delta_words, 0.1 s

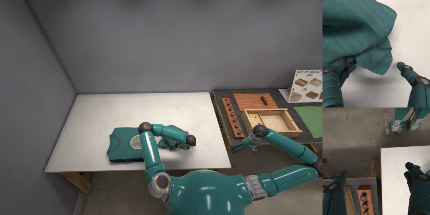R 534 999 485, 0 100 0, -100 0 -2, 126, tips 0 -75 146, 12 74 147, -12 74 147. L 183 1166 610, -1 94 34, 100 0 1, 96, tips 0 57 146, 12 -56 147, -12 -56 147. Base. Camera 1201, 0 76 65, 100 1 0

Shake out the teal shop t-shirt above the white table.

L down 1 away 1 close 8t500494500i500505500m500505500 B500500500
